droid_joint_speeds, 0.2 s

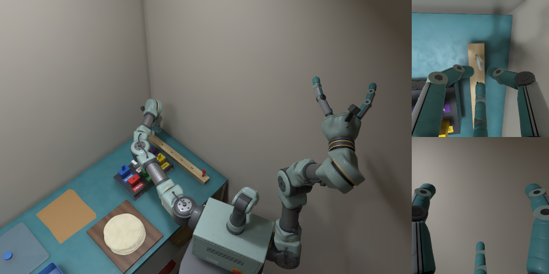R joints 164 -16 34 57 33 -148 165, 229 -145 982, 96 21 18, 27 -86 -44, 142, tips 0 -82 147, 71 41 147, -71 41 147. L joints 90 62 -85 52 -131 99 -30, 553 641 137, 19 16 -97, 97 15 21, 25, tips 0 21 147, 18 -10 146, -18 -10 147. Torso joints 382. Base. Camera -511 -8 1533, 62 19 -76, 37 -93 7

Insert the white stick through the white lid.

[0.00, 0.00, 0.00, 0.00, 0.00, 0.00, 0.00, 0.00, 0.000, 0.000, 0.000, 0.000, 0.000, 0.000, 0.000, 0.000, 0.000, -0.11, -0.09, 0.04, -0.19, 0.06, -0.13, -0.04, 0.82, 0.000, 0.000, 0.000, 0.000, 0.000, 0.000, 0.000, 0.000, 0.000, 0.000, 0.000, 0.000, 0.00]
